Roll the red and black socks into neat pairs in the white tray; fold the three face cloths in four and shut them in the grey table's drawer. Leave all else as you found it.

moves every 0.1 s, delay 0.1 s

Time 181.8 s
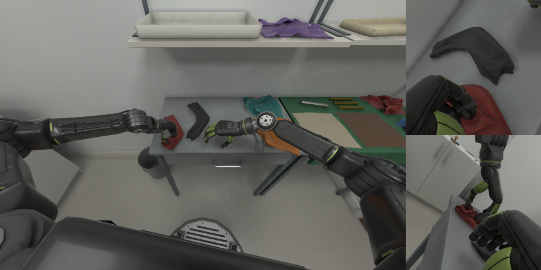C550 R515619338464593506408463516062t515508624i521585626m504585625r487586621l472588609e607580280 L463627350501600503452503412031t515476624i521431626m504430625r487430622l473428609e385560291 E510550

hold
hold
hold
L499498498506500497500t501500500r500501500
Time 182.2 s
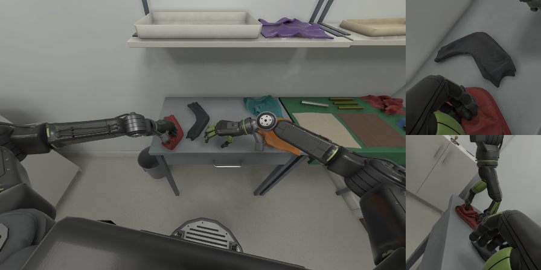C550 R515619338464593506408463516062t515508624i521585626m504585625r487586621l472588609e606580280 L463627351503600506452507413031t515476624i521430626m504430625r487429622l472428609e385560291 E510550

L498497497512500494500t501499500i500501500r500505500l500504500
L498497495515500492500m500501500r500501500l500501500
L499497494515500492500m499500500r500503500l500503500
L499497494514500492500t500495499i500503499m500501499r500504500l500504500
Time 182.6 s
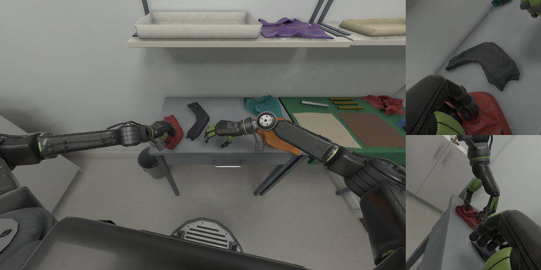C550 R515619338464593506408463516062t515508624i521585626m504585625r487586621l472588609e607580280 L463626350513596525454528416030t515476624i521431626m504431625r487432622l472430609e380563283 E510550

L498497495514500493500t499500500i500501500m500501500r500503500l500503500
L498498494512500494500t500497500i500503500r500503500l500503500
L499498494510500495500t500498501i500503501m500503501r500501500
L498499495508500496500t500497500i500503500m500504500
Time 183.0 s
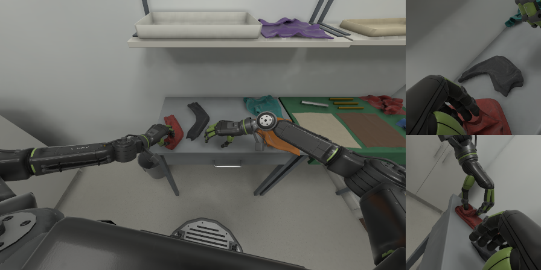C550 R515619338464593506408463516062t515508624i521585626m504585625r487586621l472588609e607580280 L462625348523588542458548423023t515472624i521435626m504433625r487436622l472434609e378566277 E510550

L499499495507500496500m500501500r500503500l501503500
L499499495507500496500t500493498i500505498m500503499r500505500l501505500
L499500495507500497500t500497500i500505500m500505500r500504500l500504500
L498500495507500497500m500505500l500502500
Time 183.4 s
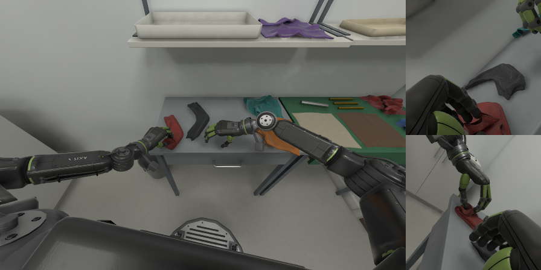C550 R515619338464593506408463516062t515508624i521585626m504585625r487586621l472588609e607580280 L462625347527582550461557428015t515467623i521439625m504436625r487440622l473438609e377568274 E510550

L499500496505500497500t500499501m500504500r500502500l500502500
L499499498498500501500t500498501i500503500m500504500
L500499499492500505500t500497500m500504500r500502500l500502500
L501498500488500507500t500499500m501500500r500505500l500505500
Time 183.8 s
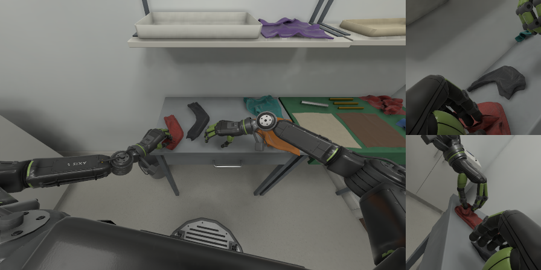C550 R515619338464593506408463516062t515508624i521585626m504585625r487586621l472588609e607580280 L461625346525585547460553425008t515465624i521442625m504442625r487442622l472440609e376567273 E510550

L502499500486500508500t500495498i500504499m500501499r500506500l500506500
L503499500486500508500t500499500i500501500m500501500e504490514
L502498501486500508500t500494499i500503499m500502500
L502498502486500508500t501491497i500504498m500503499
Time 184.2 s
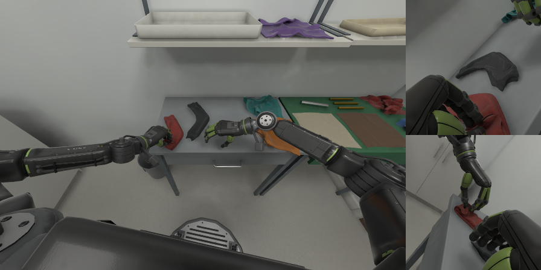C550 R515619338464593506408463516062t515508624i521585626m504585625r487586621l472588609e607580280 L461625346516594530455534418004t515462624i521444625m504443625r487448622l472446609e378563278 E510550

L502499501485500507500t500500501i500500501m500502500r500496500l500496500
L502500500485500507500t500501500i500500501m499500500r500501500l500501500
L502500501486500508500t500496499i500503499m500501500
L502500501485500508500t500502501i500499500m500500501r500498500l500498500
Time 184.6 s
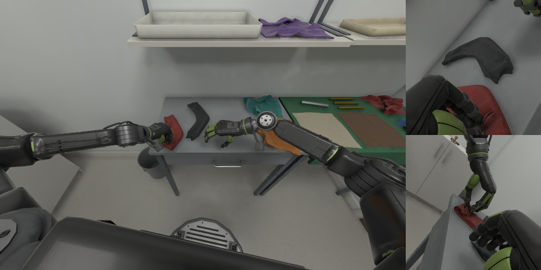C550 R515619338464593506408463516062t515508624i521585626m504585625r487586621l472588609e607580280 L461626346503600507452507412000t515458623i521447625m504444625r487448622l472446609e381561286 E510550

L502500501485500508500
L503499501486500508500
L502500501486500508500t500503501i500498500m500499500r500497500l500497500
L502500501486500508500
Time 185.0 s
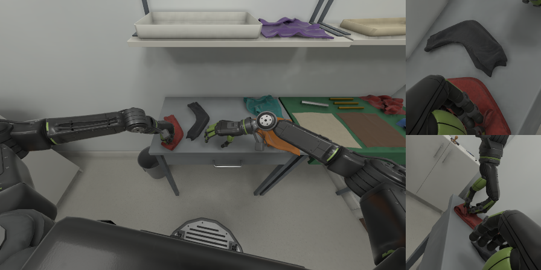C550 R515619338464593506408463516062t515508624i521585626m504585625r487586621l472588609e607580280 L461626346493599488452486413002t515462624i521444625m504444626r487444622l472442609e387559294 E510550

L502500501486500508500t500503500i500498500m500497500r500498500l500498500e518494521
L502500500486500508500
L501500500486500507500t500504500i500496500m500495500r500497500l500497500
L501501499490500505500i500496500
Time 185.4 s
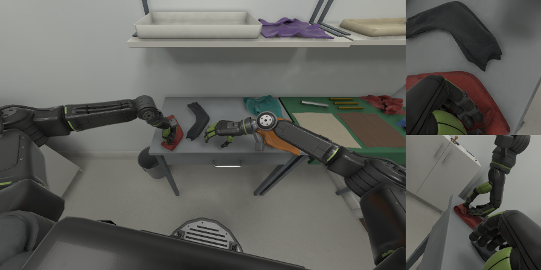C550 R515619338464593506408463516062t515508624i521585626m504585625r487586621l472588609e606580280 L461627346482593467455463419008t515465624i521442625m504442625r487441622l472439609e395557302 E510550

L500500497494500503500t500504500i500494500m500493500r500496500l500495500
L499499493500500500500i501494501r500497500l500497500
L498499490506500498500t500504500i501493501m500493501r500496500l500496500
L497500487508500497500i501494501m500494501
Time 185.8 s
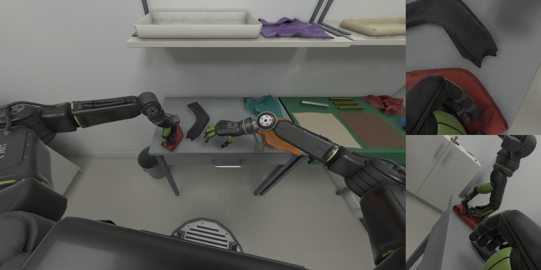C550 R515619338464593506408463516062t515508624i521585626m504585625r487586621l472588609e606580280 L461626344481592466456461419018t515469624i521436625m504436625r487437622l472435609e394557302 E510550

L498500486507500496500t500504500i500493500m500494501r500496500l500496500
L498501486505500496500
L499501486505500497500t500504500i500494500m500495501r500496500l500497500
L499501486504500498500
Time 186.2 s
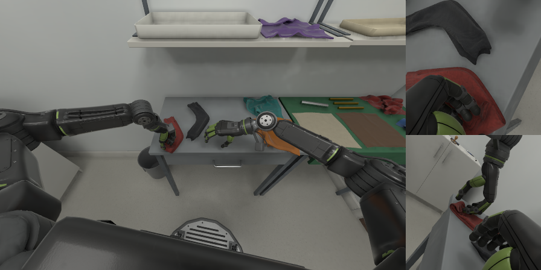C550 R515619338464593506408463516062t515508624i521585626m504585625r487586621l472588609e607580280 L460626339486596475454471416027t515473624i521431625m504431625r487433622l472431609e389558296 E510550

L499501486504500498500t500504500i500495500m500495500r500497500l500497500
L499501486504500498500
L499501486504500498500t500503500i500497500m500496500r500498500l500497500
L498501487504500497500r500498500
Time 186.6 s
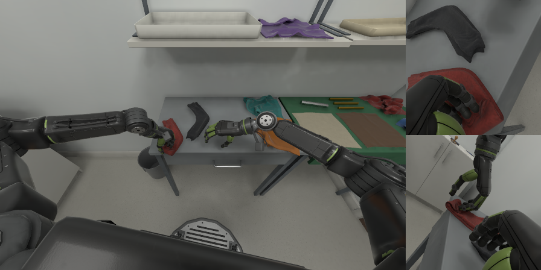C550 R515619338464593506408463516062t515508624i521585626m504585625r487586621l472588609e606580280 L460626334489598481453478414036t515477624i521426625m504426625r487430622l472428609e385558292 E510550

L498502488506499496500t500501500i500501500m500501501r500499500
L499503491510500494500t501494499m500501500r500502500l500501500
L499503494513500493500t501500500i500504500m500503500r500500499l501500500
L499503495514500492500t501495499i500501500m501500500r500502500l500502500
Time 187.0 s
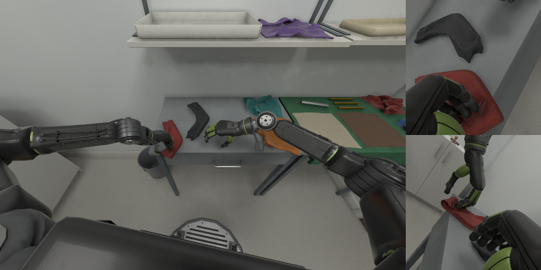C550 R515619338464593506408463516062t515508624i521585626m504585625r487586621l472588609e606580280 L459627332496600494452493412032t515474624i521428625m504427625r487430622l472428609e380559285 E510550

L499504495514500492500t500503500i500502500m500502500r500499500l500499500
L499504495514500492500t500496499m500500501r500502500l500502500
L499504496515500492500t500494499i500502500m500501500
L499504496515500492500t500496500r500501500l500501500
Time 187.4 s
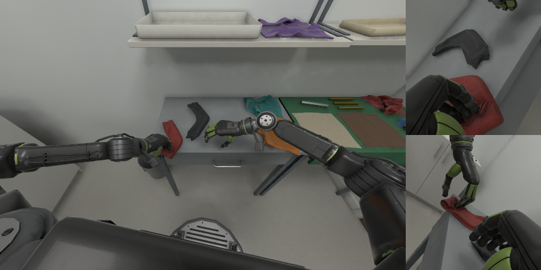C550 R515619338464593506408463516062t515508624i521585626m504585625r487586621l472588609e606580280 L459629332508598516453517413028t516472623i521429625m504428625r487431621l472429609e376561276 E510550

L499504495514500492500t500503500i500499500m500499500r500498500l500498500
L499504495514501492500t499508501r500496500l500496500
L499505496514501492500t499509501i500497500m500498501r500495500l500495500
L499505496514500492500i500497501m500498501
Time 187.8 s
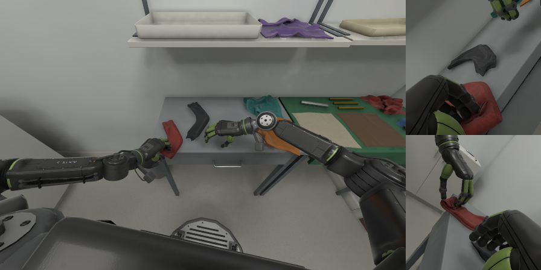C550 R515619338464593506408463516062t515508624i521585626m504585625r487586621l472588609e606580281 L459631332520590538457543421036t515478624i521427625m504427625r487427621l472425609e374562271 E510550

L500505496513500492500
L501503496509501495500i500498500
hold
L502500498
